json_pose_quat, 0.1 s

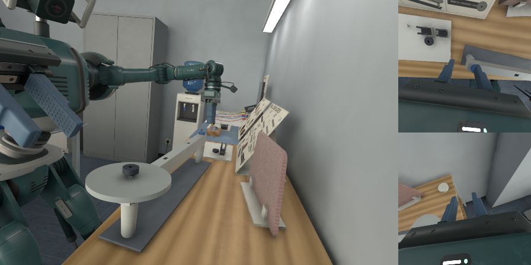R 443 -421 280, 80 -12 -59, -15 -99 -1, 34. L 508 325 182, 8 -9 -99, -11 -99 8, 47. Base. Camera 615 -601 337, -16 96 -22, 98 19 11
{"right": {"position": [0.443, -0.421, 0.280], "rotation": [0.031, 0.888, -0.067, 0.454], "gripper": 0.034}, "left": {"position": [0.508, 0.325, 0.182], "rotation": [0.042, 0.997, -0.054, 0.042], "gripper": 0.047}, "base": [0.000, 0.000, 0.000]}

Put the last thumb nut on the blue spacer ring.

{"left": {"position": [0.518, 0.375, 0.162], "rotation": [0.029, 0.999, -0.033, 0.029]}}
